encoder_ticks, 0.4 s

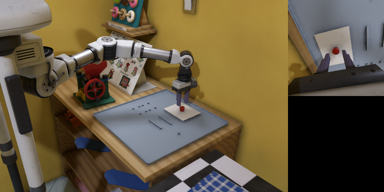R joints -18 95 102 67 80 81 49, 859 -158 62, 0 0 -100, -99 11 0, 40. Torso joints 628. Base. Camera -77 -887 693, 61 65 -46, 73 -68 1
1840,3132,3207,2810,2964,2973,2607,40,628,0,0,2048

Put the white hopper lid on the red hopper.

1844,3104,3225,2803,2982,2946,2608,40,628,0,0,2048
